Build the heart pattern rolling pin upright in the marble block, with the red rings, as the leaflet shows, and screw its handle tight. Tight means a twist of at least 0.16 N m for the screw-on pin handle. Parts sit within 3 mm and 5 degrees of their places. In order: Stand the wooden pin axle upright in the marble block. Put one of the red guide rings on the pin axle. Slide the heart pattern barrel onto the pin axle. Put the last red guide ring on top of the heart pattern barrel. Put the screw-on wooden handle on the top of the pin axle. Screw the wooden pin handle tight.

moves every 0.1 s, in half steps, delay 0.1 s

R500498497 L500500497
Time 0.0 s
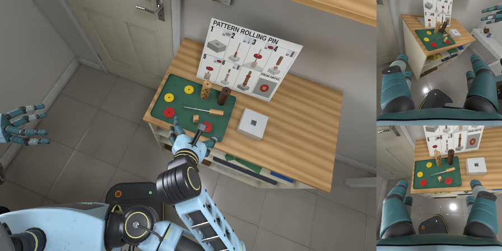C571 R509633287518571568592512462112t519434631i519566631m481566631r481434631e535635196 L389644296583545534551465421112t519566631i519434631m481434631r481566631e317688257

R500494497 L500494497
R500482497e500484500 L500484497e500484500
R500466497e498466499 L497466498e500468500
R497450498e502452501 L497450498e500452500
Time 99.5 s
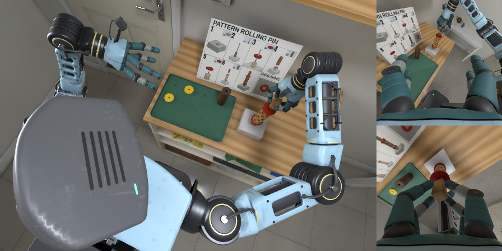C571 R589653324498600500566501425018t519483631i519517631m481517631r481483631e586621251 L479616332589545493511465407112t519566631i519434631m481434631r481566631e397660330

R498498499503362500500
R497498498503360500500e500494500
R497498498503362500500
R498498499504362498500
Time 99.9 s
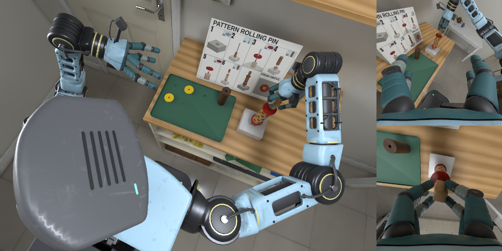C571 R589653324498600500600502496018t519483631i519517631m481517631r481483631e586620251 L479616332589545493511465407112t519566631i519434631m481434631r481566631e397660330

R498500499503360500500
R498500499503360500500
R497498498501360498500
R498498496501362498500e500494500
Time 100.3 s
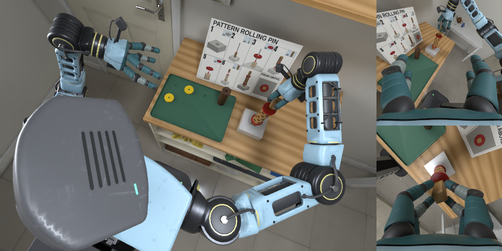C571 R589653325498600500571501571018t519483631i519517631m481517631r481483631e586621251 L479616332589545493511465407112t519566631i519434631m481434631r481566631e397660330

R498498496503360500500
R500498497503360500500
R498498499503360500500
R498498499503362500500
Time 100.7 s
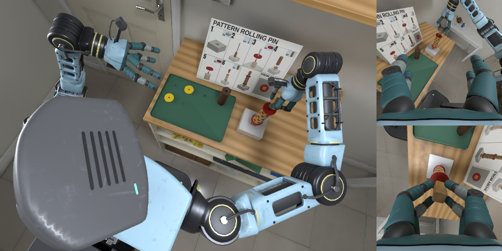C571 R589653324498600500496500600018t519483631i519517631m481517631r481483631e587620251 L479616332589545493511465407112t519566631i519434631m481434631r481566631e397660330

R498500499503362500500e500492503
R497500498501360498500
R497498498502360497500
R497498498504360498500
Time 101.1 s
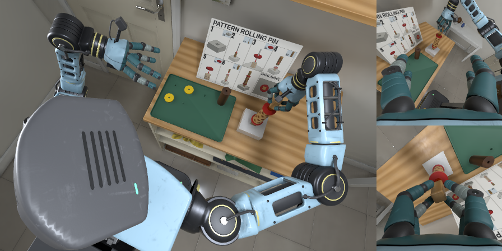C571 R589653324498600500424499565018t519483631i519517631m481517631r481483631e587619251 L479616332589545493511465407112t519566631i519434631m481434631r481566631e397660330

R498498499503360500500
R498498499503362500500
R498498499501372498500
R498498499501410498500
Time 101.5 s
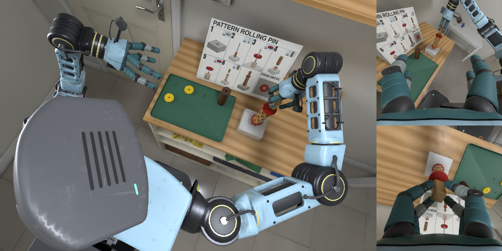C571 R589653324498600500400498491018t519483631i519517631m481517631r481483631e587619251 L479616332589545493511465407112t519566631i519434631m481434631r481566631e397660330

hold
R497500498
hold
hold
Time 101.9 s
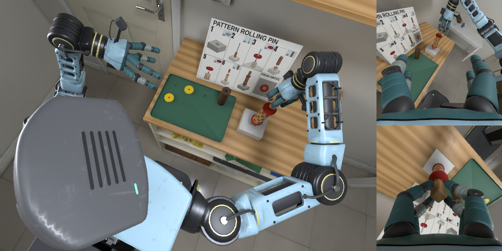C571 R589653324498600500404499471018t519483631i519517631m481517631r481483631e587619251 L479616332589545493511465407112t519566631i519434631m481434631r481566631e397660330

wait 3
R500500497
hold
hold
R498500499
hold
hold
Rt500501500m500498500r500501500
Rt500505500i500495500m500495500r500505500
Rm500495500
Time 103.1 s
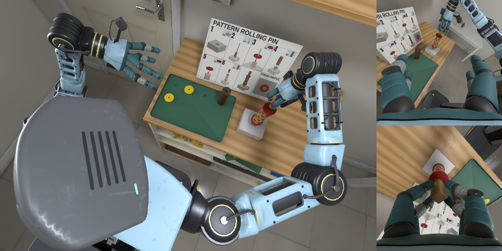C571 R590654324498600500404498471017t519484631i519517631m481516631r481483631e587620251 L479616332589545493511465407112t519566631i519434631m481434631r481566631e397660330

Rt500505500m500495500r500505500
Rt500505500i500495500m500495500r500505500
Rt500505500i500495500m500495500r500505500
Rt500505500i500495500m500495500r500505500
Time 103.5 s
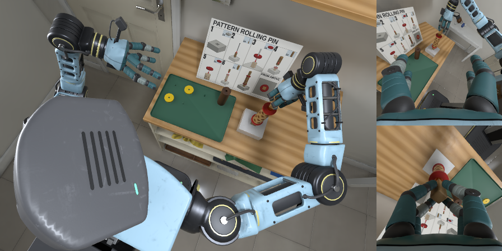C571 R590654324498600500404499471004t519490631i519511631m481510631r481489631e587620251 L479616332589545493511465407112t519566631i519434631m481434631r481566631e397660330

Rt500505500i500495500m500495500r500505500
Rt500501499i500499499m500498499r500502499
Rt500510495i500484492m500483491r500516492
Rt500519488i500471481m500471480r500528481
Rt500524484i500466474m500465473r500534474
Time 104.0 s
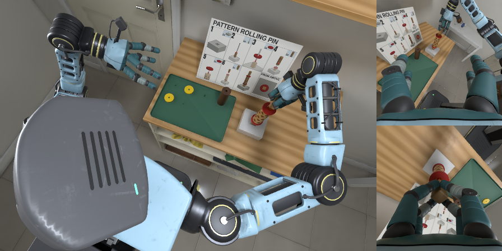C571 R590654324498600500404498471000t519495630i519507630m481506631r481494631e587620251 L479616332589545493511465407112t519566631i519434631m481434631r481566631e397660330

Rt499522486i500467476m500467475
R497496498500528500500t498520487
R497496498500570500500e500494503
R497496498499608502500
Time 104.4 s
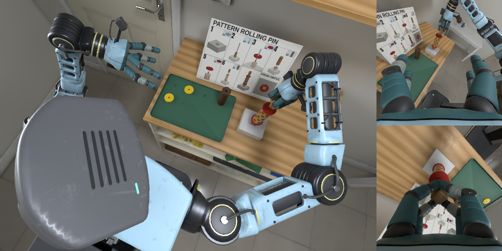C571 R590654324498600500402498479000t520497629i519506630m481504630r481495630e587620251 L479616332589545493511465407112t519566631i519434631m481434631r481566631e397660330

R497496498497626500500
R497496498497632500500
R497496498497634500500
R497496498497634500500e499496504
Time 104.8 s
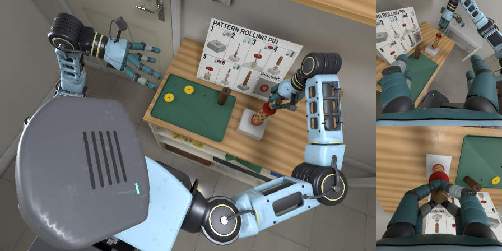C571 R590654325499600500413499549000t520497629i519506630m481504630r481495630e587620251 L479616332589545493511465407112t519566631i519434631m481434631r481566631e397660330

R497496498499634502500
R497496498499634502500
R498496496499636502500
R498496496496636502500
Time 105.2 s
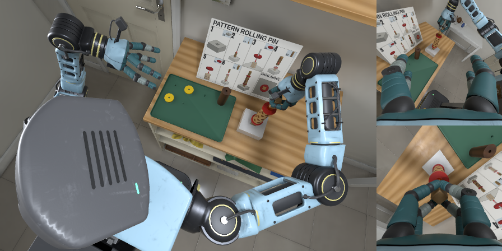C571 R590654325499600501473499596000t520497629i519506630m481504630r481495630e587620250 L479616332589545493511465407112t519566631i519434631m481434631r481566631e397660330

R497496498498636503500
R496496499498634503500
R496496499499634502500e499496504
R497496498499634502500
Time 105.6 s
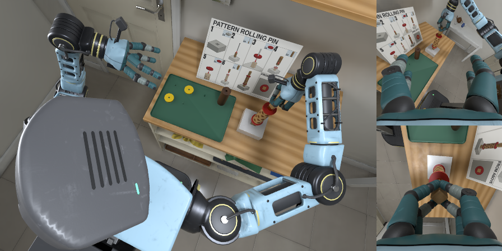C571 R590654324499600500550501587000t520497629i519506630m481504630r481495630e586620251 L479616332589545493511465407112t519566631i519434631m481434631r481566631e397660330

R497496498499634502500
R497496498499636502500
R496496499499636502500
R497496498499636502500
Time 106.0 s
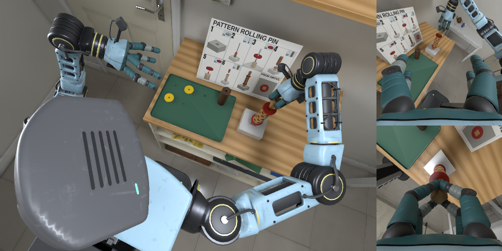C571 R590654324499600500597501525000t520497629i519506630m481504630r481495630e586621251 L479616332589545493511465407112t519566631i519434631m481434631r481566631e397660330

R497496498499634502500e500498500
R497496498500634500500t498519489i501468476m501468476r501532476
R497496498500634500500
R497496498500634500500
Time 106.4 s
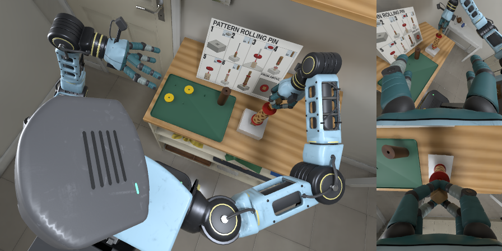C571 R590654324498600500586501449000t520496629i519506630m481504630r481495630e586621251 L479616332589545493511465407112t519566631i519434631m481434631r481566631e397660330

R497496498497634500500t498519488i501468476m501468476r501532475
R497496498497608500500
R496496499499566502500
Ri501468475m501468475r501532475
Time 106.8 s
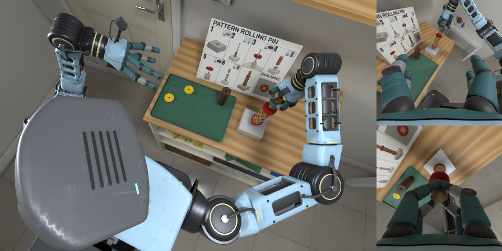C571 R590654324498600500531500405000t520496629i519506630m481504630r481495630e586622251 L479616332589545493511465407112t519566631i519434631m481434631r481566631e397660330

Ri501468475m501468475r501533475
Ri501468475m501468475r501533475
Rt497519488i501468476m501468476r501533475
Ri501468476m501468475r501532475
Ri501468476m501468475r501532475
Ri501468476m501468475r501532475
R497494498i501468475m501468475r501532475
Ri502468475m502468475r502533475
Ri502468476m502468475r502533475
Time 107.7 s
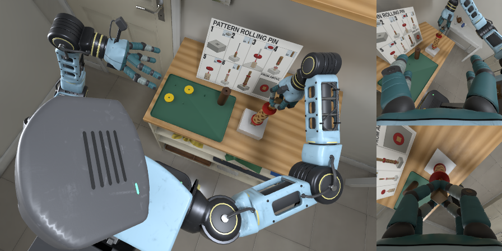C571 R590654325498600500525500403000t519496629i519505629m481504630r481495630e586622251 L479616332589545493511465407112t519566631i519434631m481434631r481566631e397660330

Ri502468476m502468475r502533475
Ri502468476m502468476r502533475
Ri502468476m502468476r502533475
Rt498514492i501476484m501476484r501525484
Rt500504498i500492496m500492496r500508496
R497496498500498500500t500499500i500501500m500501500r500499500
R497496498500496500500t500497500i500503500m500503500r500497500
R497496498500488500500t499495500i500505500m500506500r500495500
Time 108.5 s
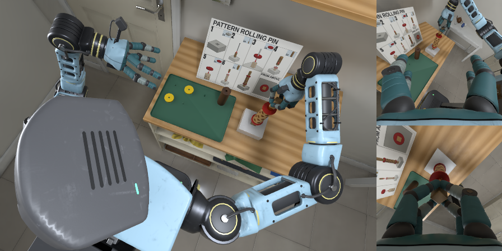C571 R589654324498600500525500403000t520495630i519508630m481507630r481492630e586622251 L479616332589545493511465407112t519566631i519434631m481434631r481566631e397660330

R497498498501468498500t499490501i500509500m500509500r500492500
R497498498501444498500t499490501i500510500m500510500r500491500
R498500499501412498500t499494501i500506501m500506501r500495501e500492500
R498500499503388500500i500501501
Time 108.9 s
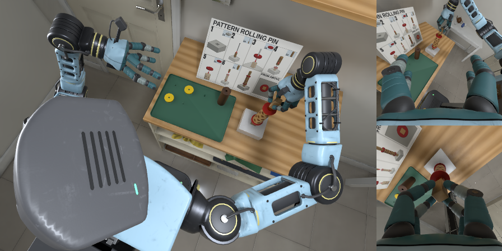C571 R589653324499600500552501415017t519484631i519517630m481517631r481484631e586621251 L479616332589545493511465407112t519566631i519434631m481434631r481566631e397660330

R500498497503372500500
R498498496503366500500m500499500
R498498496503362500500
R497498498503362500500
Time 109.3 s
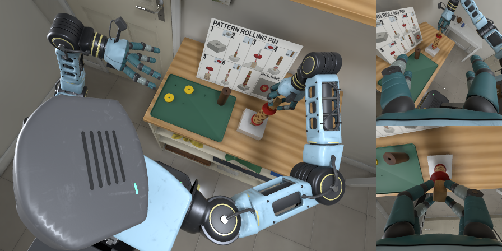C571 R589653324498600500597502475017t518484631i519517631m481517631r481483631e586621251 L479616332589545493511465407112t519566631i519434631m481434631r481566631e397660330

R498498499503362500500
R498498499501364498500e499494504
R498498499501364498500
R498498499503364500500
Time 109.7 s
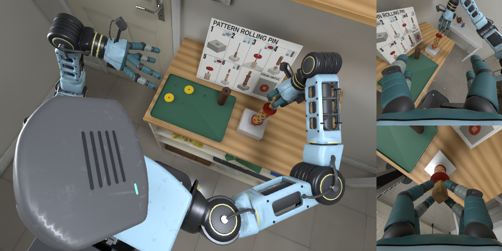C571 R589653324499600500585501552017t518484631i519516631m481516631r481483631e586620251 L479616332589545493511465407112t519566631i519434631m481434631r481566631e397660330

R498498499503362500500
R498498499503362500500
R497500498503362500500e500496500
R497500498503362500500
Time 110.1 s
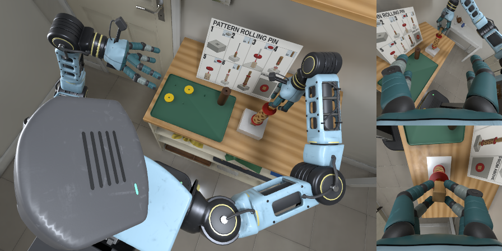C571 R589653324498600500521500598017t518484631i519516631m481516631r481483631e587620251 L479616332589545493511465407112t519566631i519434631m481434631r481566631e397660330

R497498498501364498500
R498498499501364498500
R498498499501364498500
R498498499503362500500e500492503
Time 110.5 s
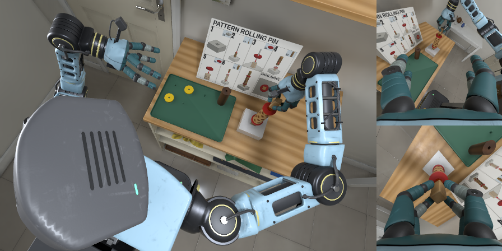C571 R589653324498600500444499583017t518484631i519516631m481516631r481483631e586620251 L479616332589545493511465407112t519566631i519434631m481434631r481566631e397660330

R497498498503362500500
R498498496503362500500
R497500498503364500500
R498500499503374500500
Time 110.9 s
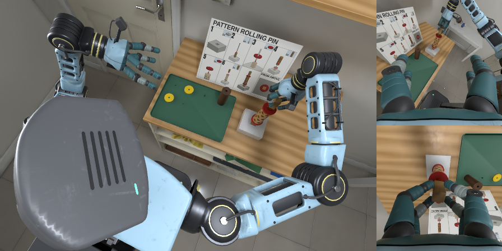C571 R589653324498600500401498516017t518483631i519516631m481516631r481483631e587619250 L479616332589545493511465407112t519566631i519434631m481434631r481566631e397660330

R498500499501412498500
hold
hold
hold
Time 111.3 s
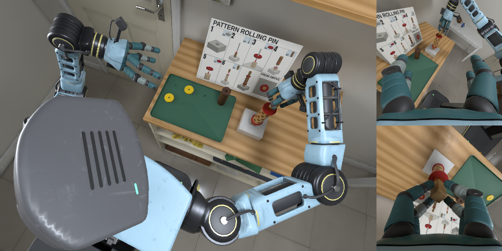C571 R589654324498600500403498478017t518483631i519516631m481516631r481483631e587619251 L479616332589545493511465407112t519566631i519434631m481434631r481566631e397660330

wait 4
R498500499
hold
hold
hold
Rt500504500i500495500m500495500r500506500
hold
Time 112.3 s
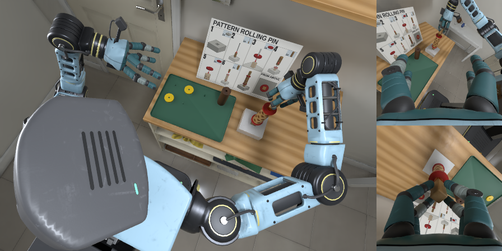C571 R589654325498600500402498478015t518484631i519516631m481515631r481484632e587619251 L479616332589545493511465407112t519566631i519434631m481434631r481566631e397660330

Rt500504500i500495500m500495500r500506500
Rt500504500i500495500m500495500r500506499
Rt500504500i500495500m500495500r500506500
Rt500505500i500495500m500495500r500506500
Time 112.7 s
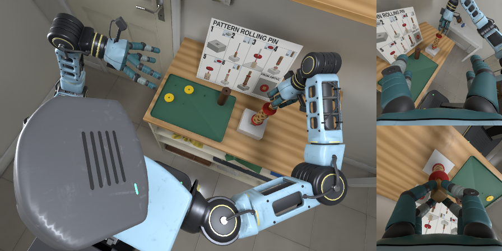C571 R589654324498600500402498478005t518489631i519510631m481510631r481491631e587619251 L479616332589545493511465407112t519566631i519434631m481434631r481566631e397660330

Rt500505500i500497500m500495500r500502500
Rt500504498i500491496m500492496r500508496
Rt500513493i500477487m500478487r500522487
Rt500521486i500466476m500467476r500533475
R500498497500508500500t500522486i500466474m500467475r500534474
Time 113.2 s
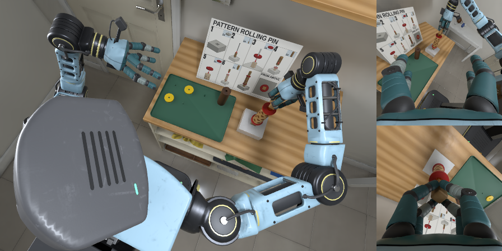C571 R589654325498600500402498478000t519493630i519506631m481505630r481495630e587619251 L479616332589545493511465407112t519566631i519434631m481434631r481566631e397660330

R498496496500546500500i500467475
R497496498500588500500e500498500
R497496498500618500500
R497496498497630500500
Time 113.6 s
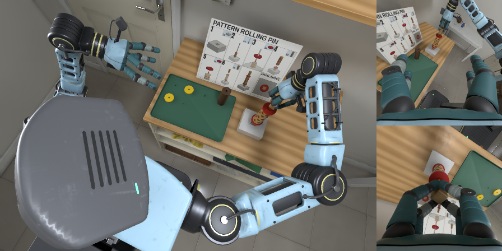C571 R590654324498600500400498500000t520495629i519505630m481504630r481496630e587620250 L479616332589545493511465407112t519566631i519434631m481434631r481566631e397660330

R497496498497632500500
R497496498497632500500
R497496498499632502500e499500504
R497496498499632502500
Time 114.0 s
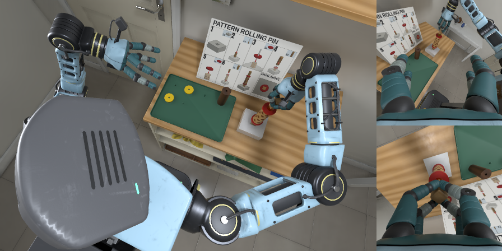C571 R590654325499600500428499569000t520495629i519505630m481504630r481496630e587620251 L479616332589545493511465407112t519566631i519434631m481434631r481566631e397660330

R497496498498632503500
R497496498498632503500
R497496498498634503500e499496504
R497496498497634500500
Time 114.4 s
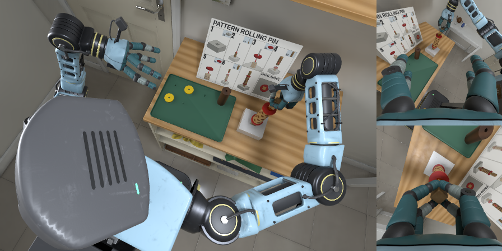C571 R590654325499600500507500600000t520495629i519505630m481504630r481496630e587620251 L479616332589545493511465407112t519566631i519434631m481434631r481566631e397660330

R497496498497634500500
R496496499499632502500
R496496499499632502500t498519488i501467475m501468476r501533475
R497496498499632502500
